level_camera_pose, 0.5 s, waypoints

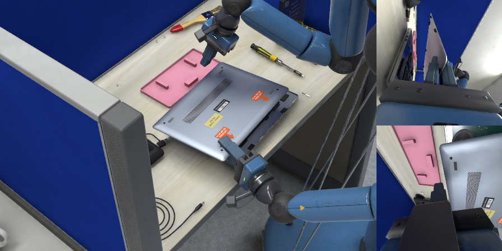R -3 1094 1321, -37 93 8, 73 34 -59, 0. L 36 1136 1039, -60 -20 77, 12 -98 -16, 11. Base. Camera 1229, -4 72 70, 100 5 0
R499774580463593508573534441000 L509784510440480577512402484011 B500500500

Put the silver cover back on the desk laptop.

L517787524438498579496400494000
